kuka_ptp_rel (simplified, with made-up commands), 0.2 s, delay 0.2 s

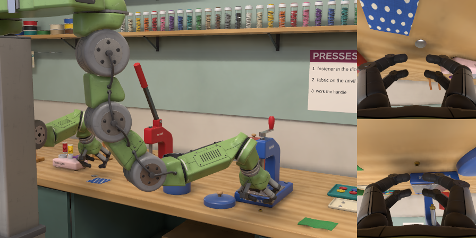R joints 33 4 19 80 44 -81 -99, 591 -428 45, 64 -2 -77, 4 100 0, 21, tips 18 -19 131, 18 19 131, -18 19 131, -18 -19 131. L joints 12 -12 57 52 157 74 75, 623 324 48, 54 16 -83, -29 96 -1, 33, tips 18 25 130, 18 -25 130, -18 -24 131, -18 24 131. Torso joints 828. Camera -763 -949 511, 84 52 -14, 53 -85 0

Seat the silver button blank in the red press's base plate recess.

R: GRIP(21.7)
L: GRIP(33.1)
